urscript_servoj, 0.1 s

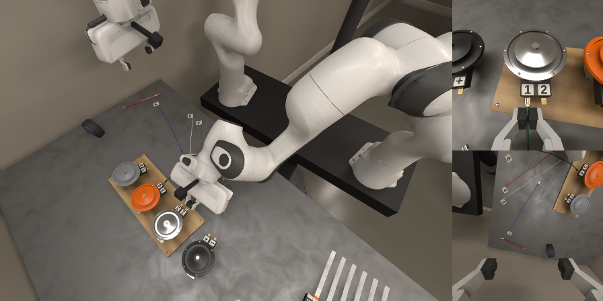R joints -1 -30 -4 132 2 76 75, 459 -390 332, 3 7 -100, 99 16 4, 80. L joints 43 35 -5 102 -82 27 -68, 635 -77 47, 74 2 -67, 2 -100 0, 4. Camera 733 157 706, -41 -35 -84, -62 78 -2
servoj([-0.0214, -0.5256, -0.0704, 2.3112, 0.0354, 1.3268, 1.3127]) # right
rq_move(0) # right
servoj([0.7554, 0.6057, -0.0885, 1.7860, -1.4266, 0.4654, -1.1788]) # left
rq_move(243) # left

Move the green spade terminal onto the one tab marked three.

servoj([-0.0216, -0.5273, -0.0705, 2.3122, 0.0354, 1.3271, 1.3126]) # right
servoj([0.7672, 0.5931, -0.0830, 1.8068, -1.4269, 0.4722, -1.1708]) # left
rq_move(255) # left
